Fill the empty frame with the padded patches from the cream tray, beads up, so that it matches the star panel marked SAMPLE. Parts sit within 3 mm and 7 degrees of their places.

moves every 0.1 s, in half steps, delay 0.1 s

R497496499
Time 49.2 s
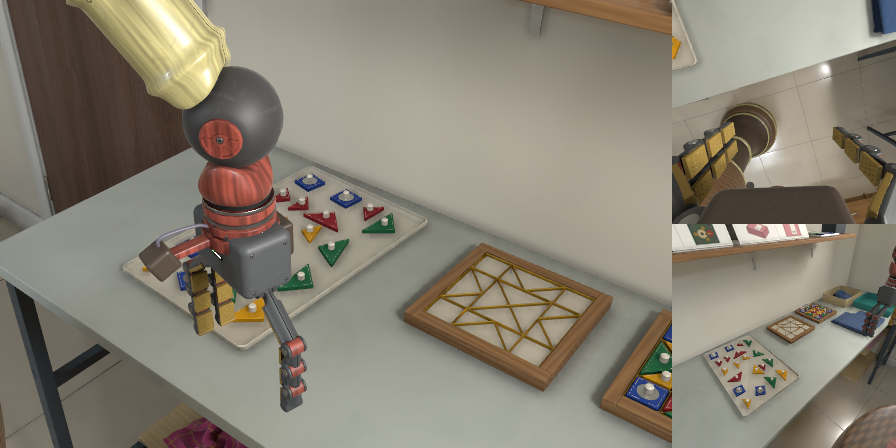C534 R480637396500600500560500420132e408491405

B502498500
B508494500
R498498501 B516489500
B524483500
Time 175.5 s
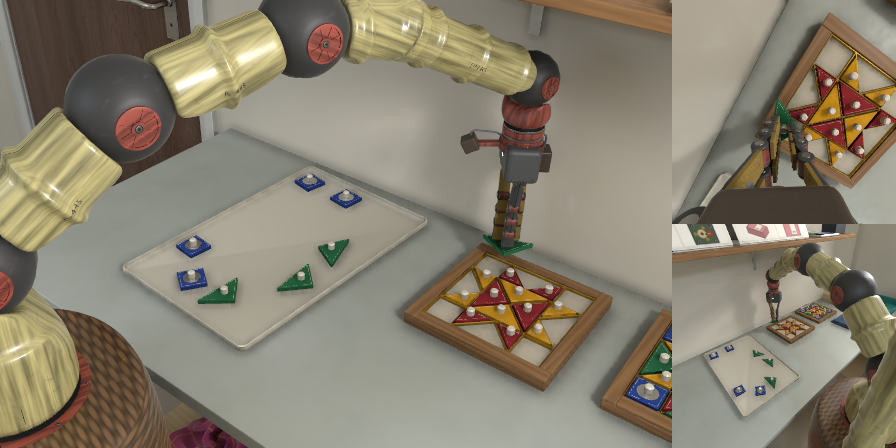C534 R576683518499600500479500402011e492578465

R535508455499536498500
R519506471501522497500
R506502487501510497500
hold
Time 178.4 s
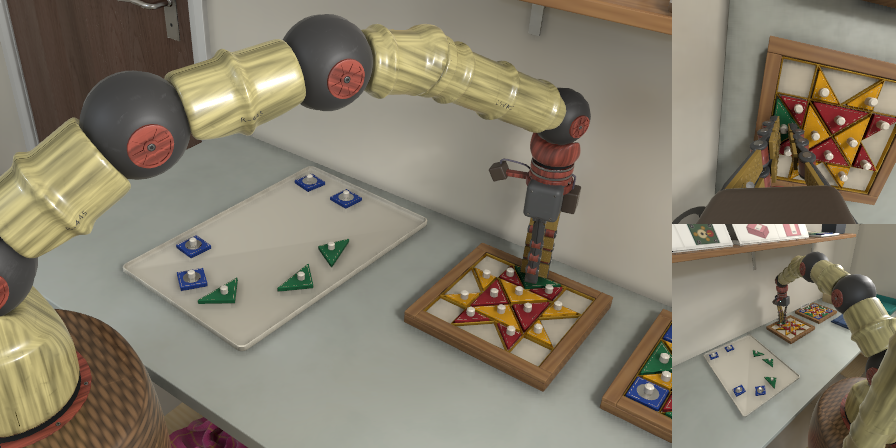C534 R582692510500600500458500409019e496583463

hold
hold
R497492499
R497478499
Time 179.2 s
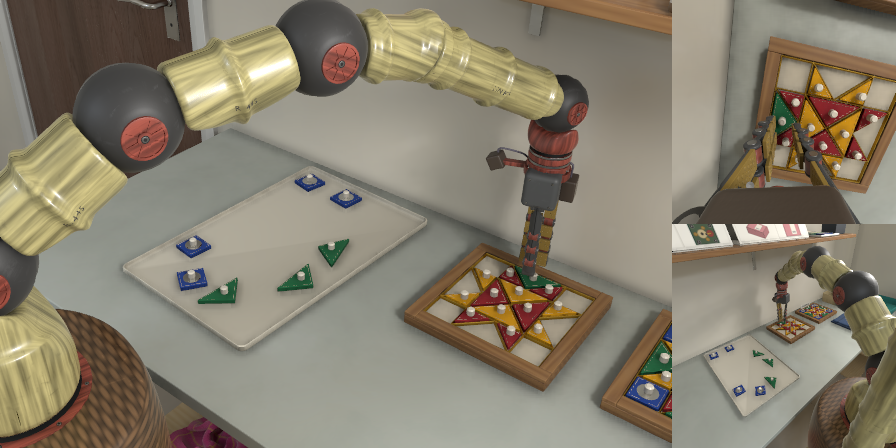C534 R578686510500600500461500408024e491574462

R392474504500474500500
R376480505498466501500
R367484506498460501500
R365488505499458503500
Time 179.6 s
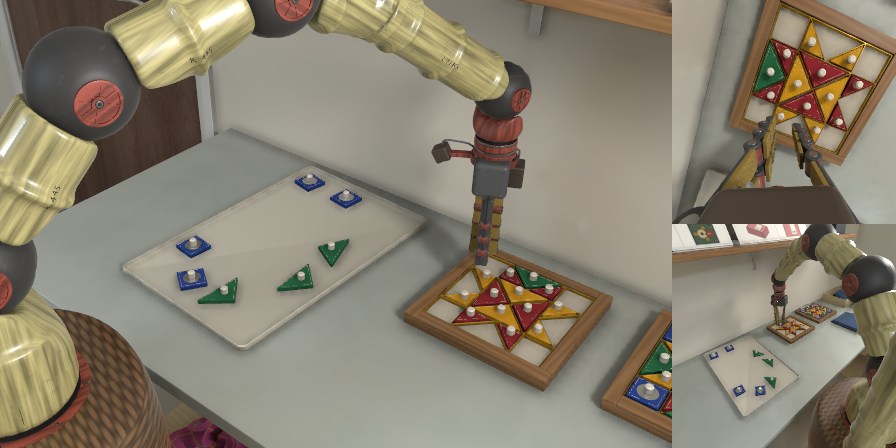C534 R554682511501600500482500402024e477557461

R364492503499456503500
R364496503499456503500
R364498503499456503500
R365502505499456503500
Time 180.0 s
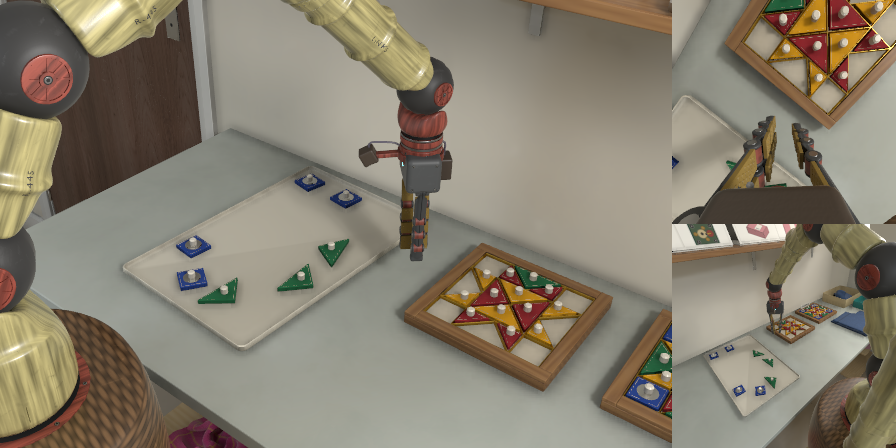C534 R526681512501600500513500401024e462544460

R366506504499456503500
R371512503499458503500
R380514502501458502500
R396520501501462502500
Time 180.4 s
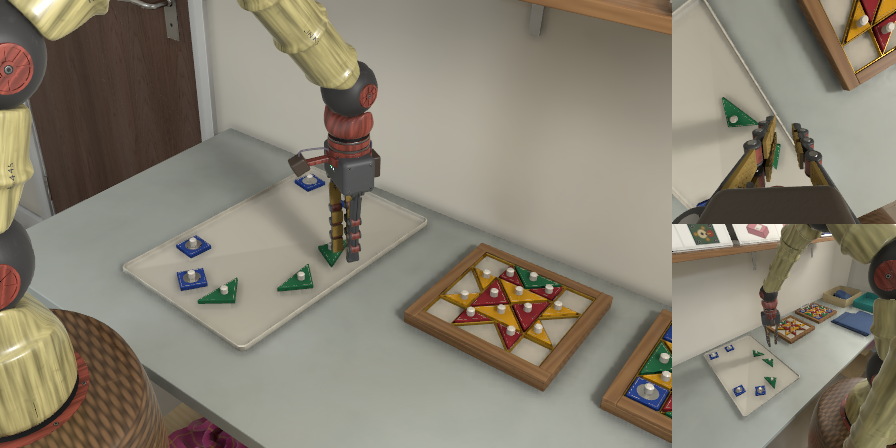C534 R500684513501600500541500409024e449538460

R415522501499468503500
R441526501499478503500
R462528501501486502500
R482530498
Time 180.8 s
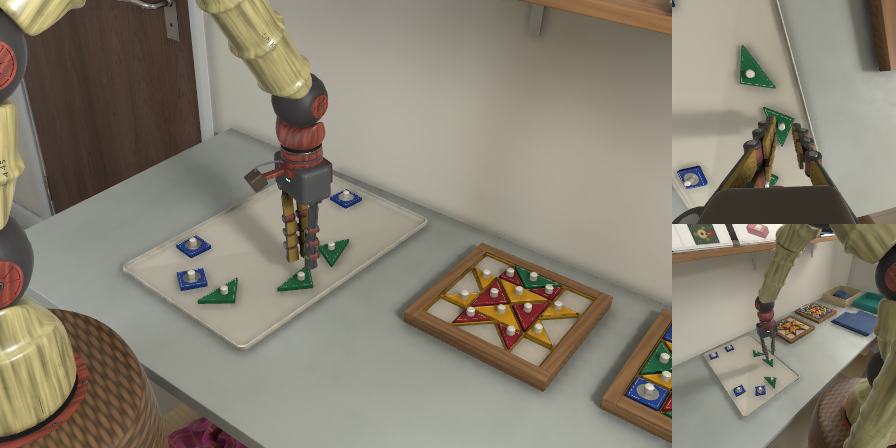C534 R487689514501600500557500418024e444538462

R493528497
R499522498
R499516498
R499508498500500500500
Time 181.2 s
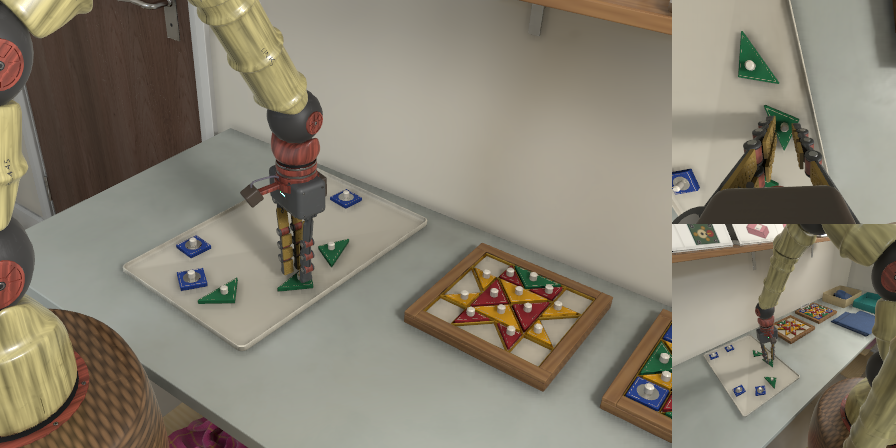C534 R486695514500600500557500418024e446541464

hold
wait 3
R501496497
R502498496
hold
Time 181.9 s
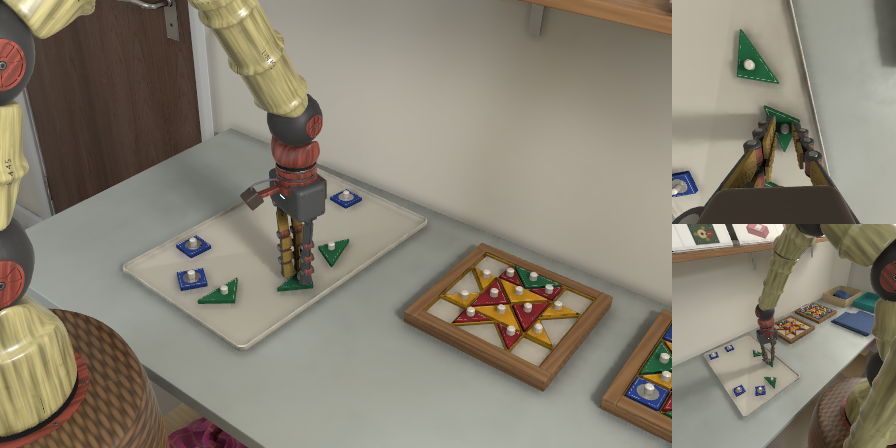C534 R486695514500600500557500418024e446541465

hold
hold
R501496497500500500485
hold
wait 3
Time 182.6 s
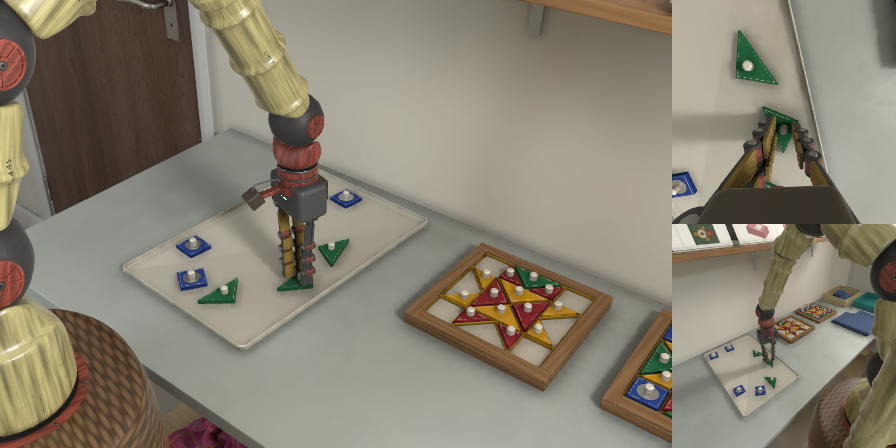C534 R486695514500600500557500418021e446541465

hold
hold
hold
R499494498500500500497
R499478498
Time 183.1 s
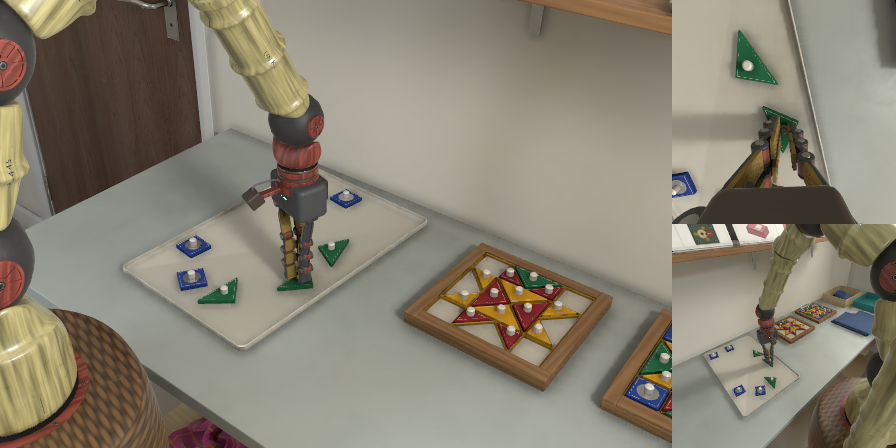C534 R486695514500600500557500418010e446541465

R503460498
R523450495
R548452493
R579460489500502500500
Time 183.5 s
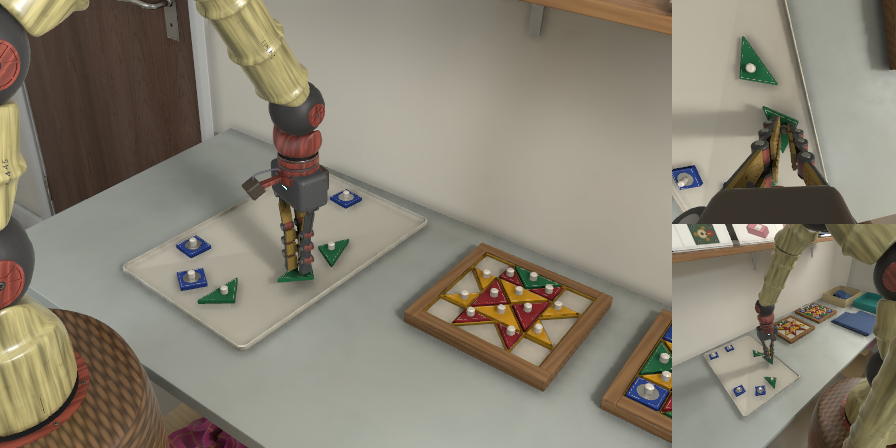C534 R489688513500600500557500418010e445538461

R601468486
R622476485500502500500
R630484484500504500500
R635490483
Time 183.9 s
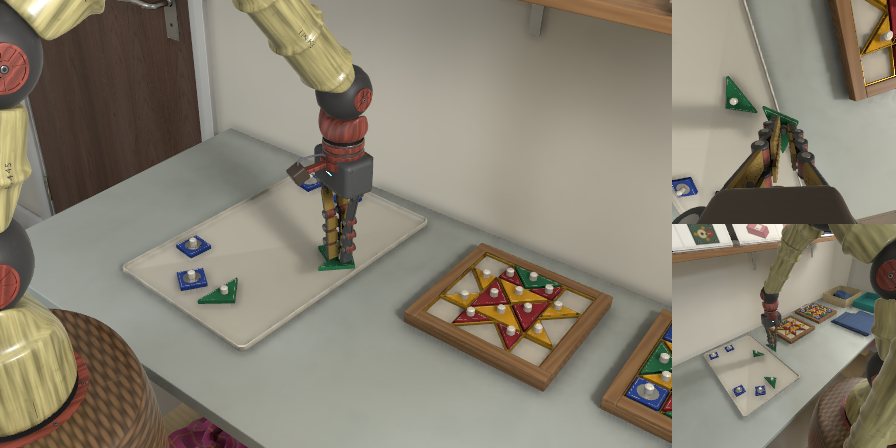C534 R510683511499600500556500417010e456541459

R633494484501504497500
R629498485
R622504485501504497500
R607508485
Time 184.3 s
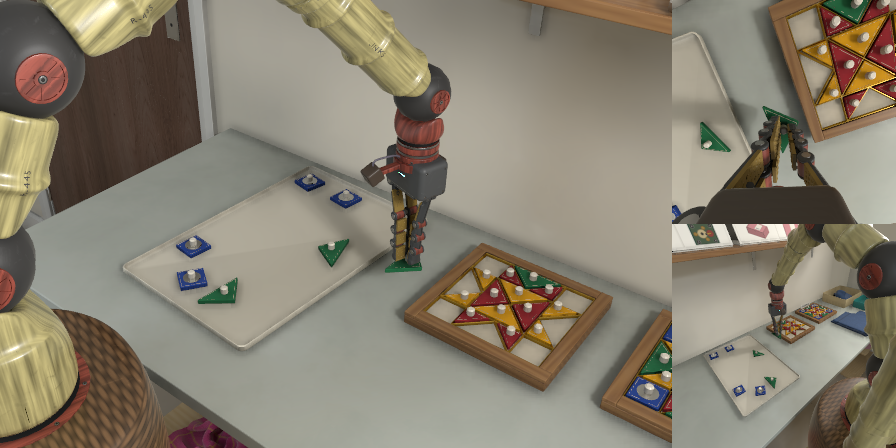C534 R537683508499600500554501416010e470550459

R588510488
R561508491
R537506495499502498500
R515502497
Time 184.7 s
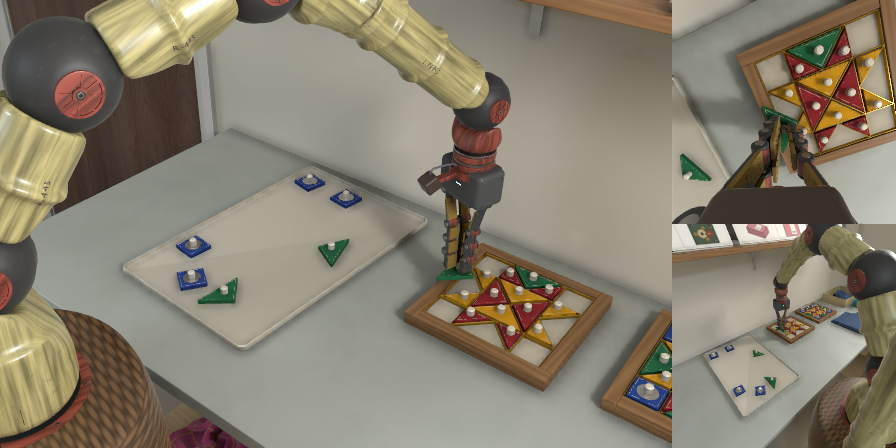C534 R554685506499600500553501415010e479558459

hold
R497498499501500497500
hold
hold
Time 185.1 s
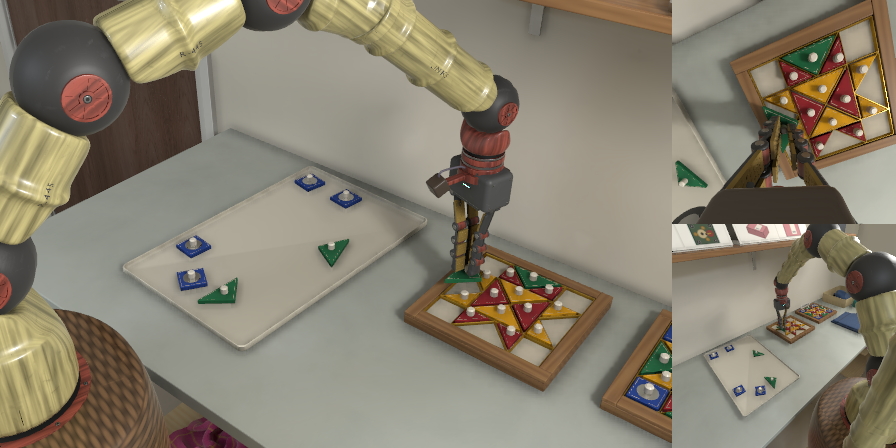C534 R555686506500600500552500415010e479558459

R502510499
R502524499500498500500
R502528499
R500520500
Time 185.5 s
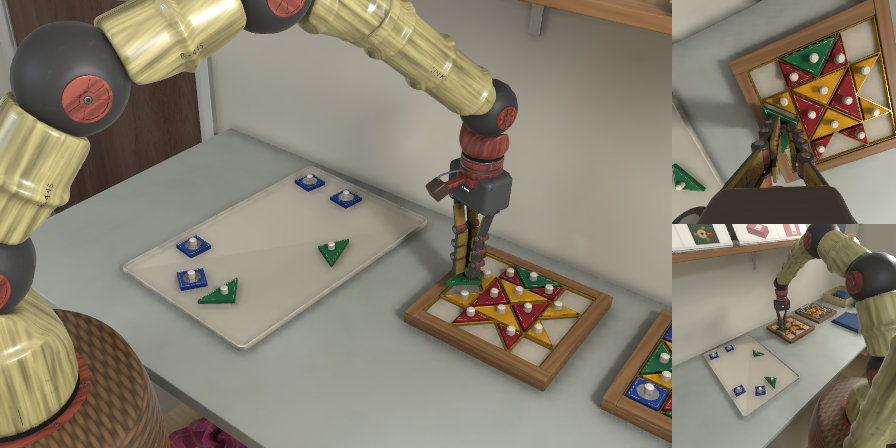C534 R555689506500600500553500415010e480561460

R499512498
R496508498
R499502498
hold
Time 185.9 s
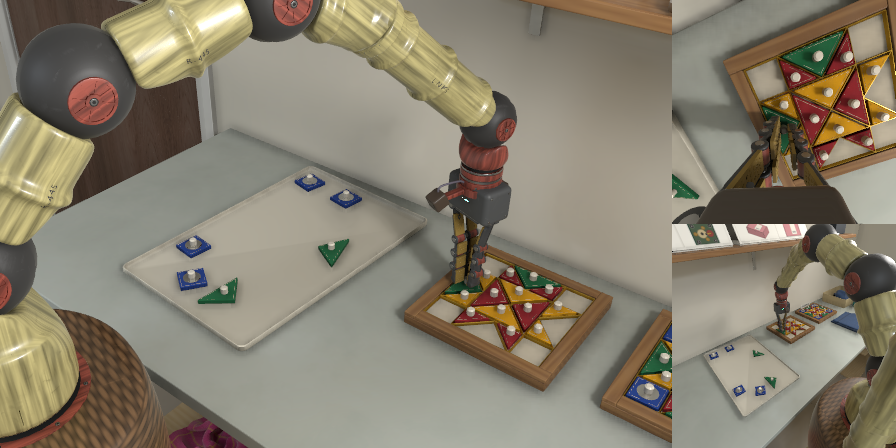C534 R555692506500600500553500415010e481562460

hold
R499498498500500500513
hold
hold
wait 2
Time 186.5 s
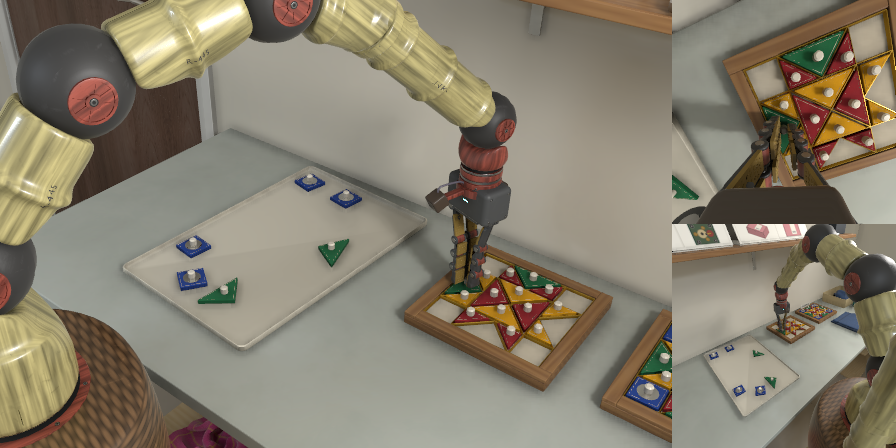C534 R555692506500600500553500415014e481562461

hold
hold
hold
R499488498
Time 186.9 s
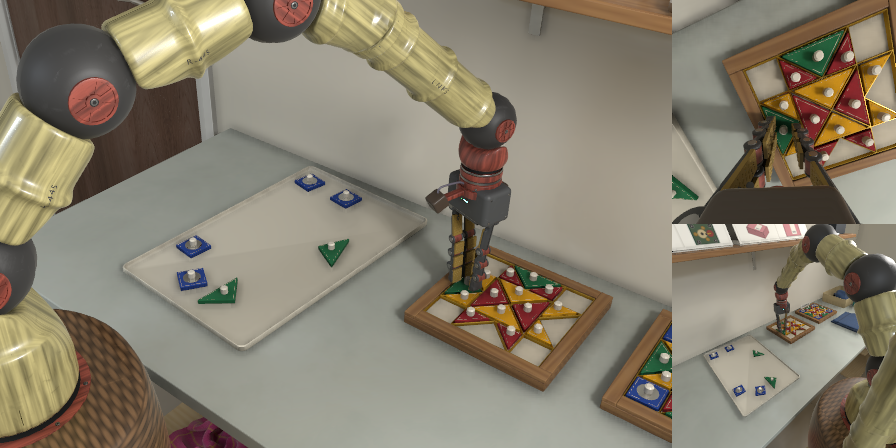C534 R555692506500600500553500415023e481562461

R499470498
R484458498
R457458497500498500500
R424466497500494500500
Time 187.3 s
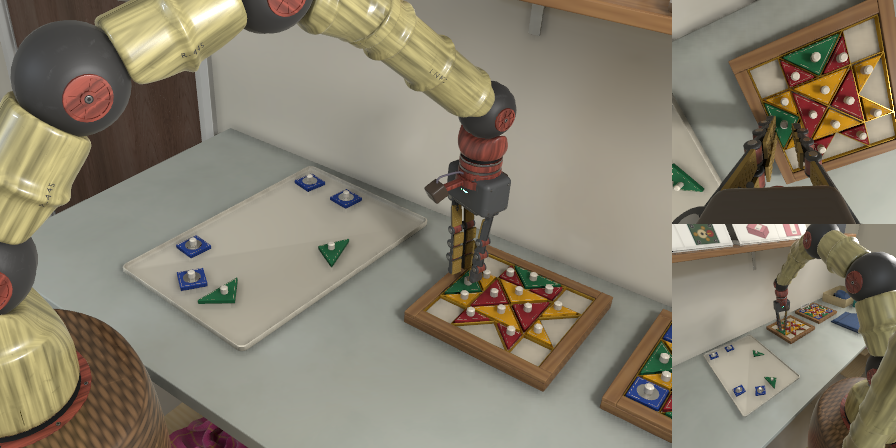C534 R552686506500600500554500416023e477557459

R399472499500490500500
R379478498500486500500
R367482494500482500500
R360486494499480503500
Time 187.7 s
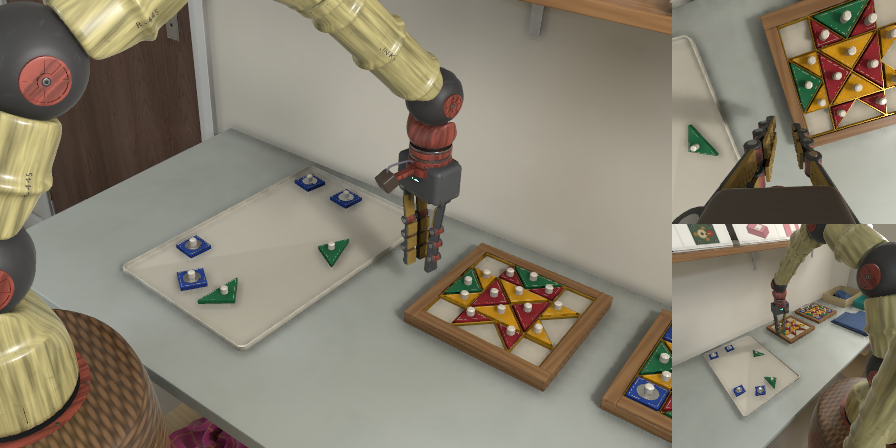C534 R530682506501600500561499421023e463544457

R358490495499480503500
R359496497499480503500
R358498495499480503500
R360502494499480503500
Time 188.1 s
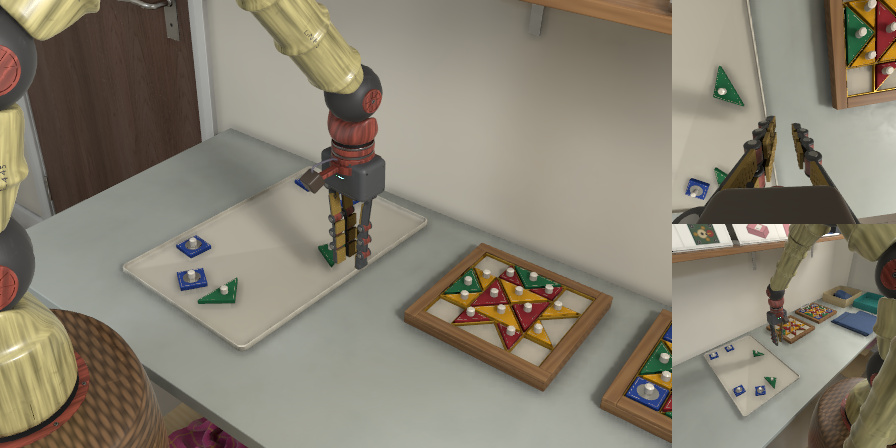C534 R501681505501600500572499430023e447535455

R360504494499480503500
R362508494499480503500
R368512496499480503500
R382518496501482504500
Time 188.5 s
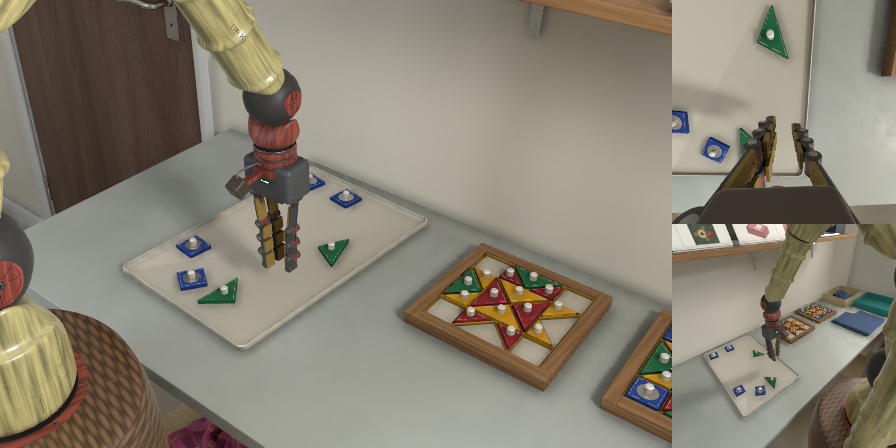C534 R473683505502600500581498441023e433530453

R401522495502484503500
R426526496501488502500
R447528496499492503500
R470528498
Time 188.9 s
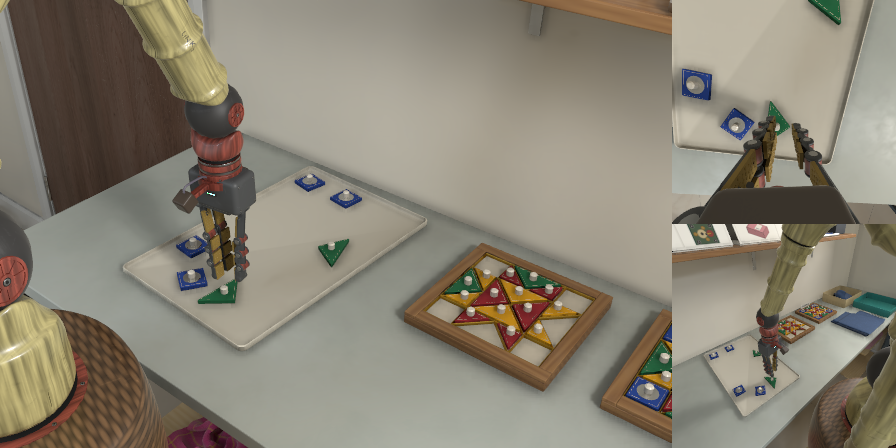C534 R456688504501600499586499448023e428530455

R487530499
R496526498
R499522498
R501512497
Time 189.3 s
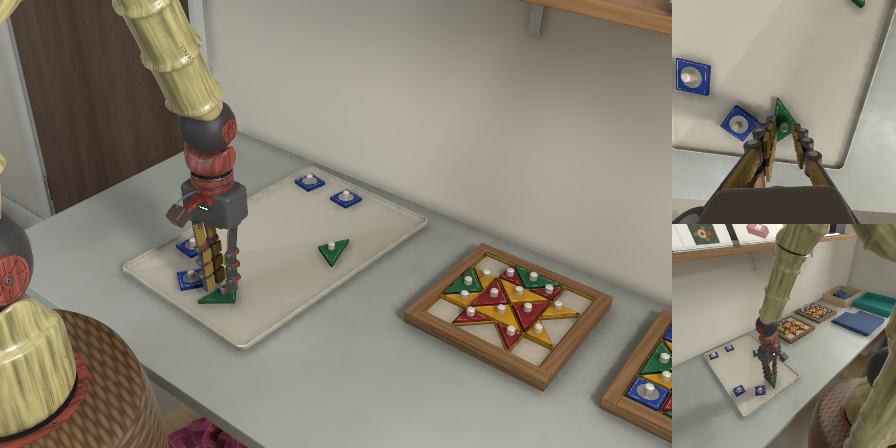C534 R455694504500600499586500449023e429534459

R501504497
hold
hold
R499496498502500499485
hold
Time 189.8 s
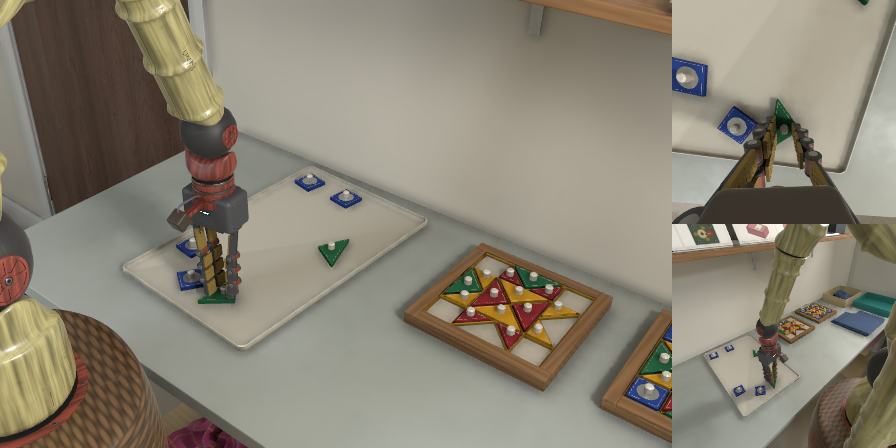C534 R455695504500600500586500448023e430534459

hold
hold
hold
hold
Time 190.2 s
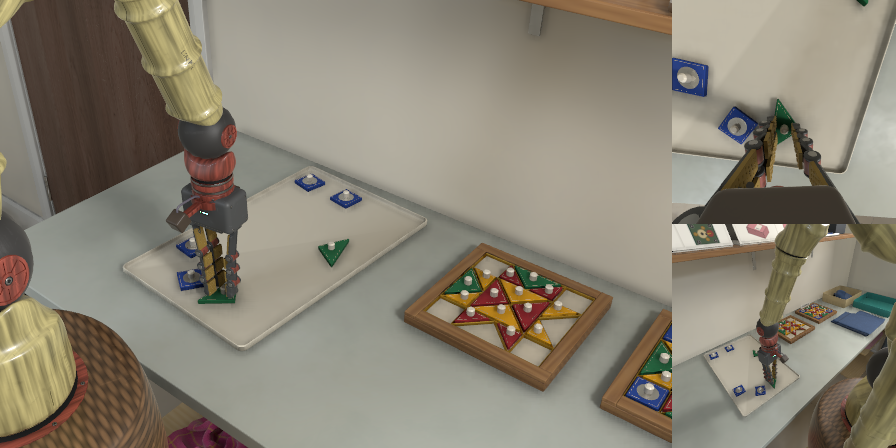C534 R455695504500600500586500449015e430534459

hold
hold
R501488497
R501470497500500500497
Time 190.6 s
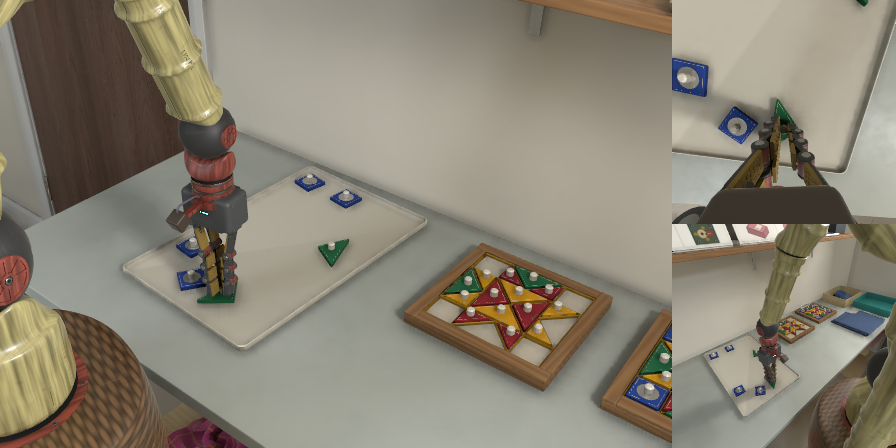C534 R455695504500600500586500449010e429534459

R511454495500496500500
R531452489500490500500
R561458484500482500500
R586466477500470500500
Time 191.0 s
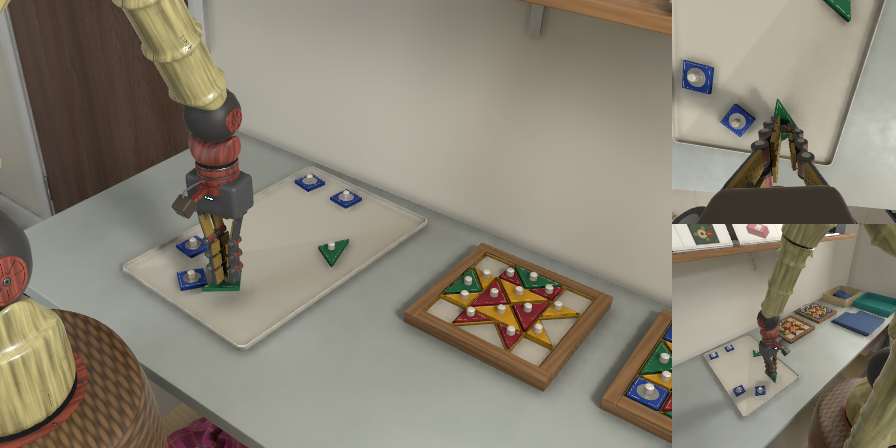C534 R461686503500600500589500454010e429530453

R607472473500458500500
R618478468497448499500
R624482467499442498500
R626486466499440498500
